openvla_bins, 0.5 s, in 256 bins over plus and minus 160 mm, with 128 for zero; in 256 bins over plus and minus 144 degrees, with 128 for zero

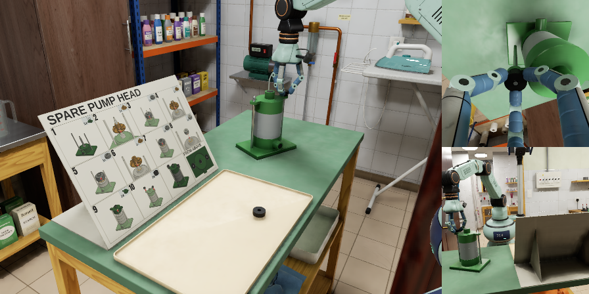R 207 -186 1138, -1 91 41, -100 1 -3, 23, tips 0 -19 147, 18 9 146, -17 10 146. Base. Camera 1296, 1 -91 -42

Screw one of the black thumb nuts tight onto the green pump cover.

128 128 128 127 180 151 16 128 128 128 128 128 128 128 128 128 128 128 128
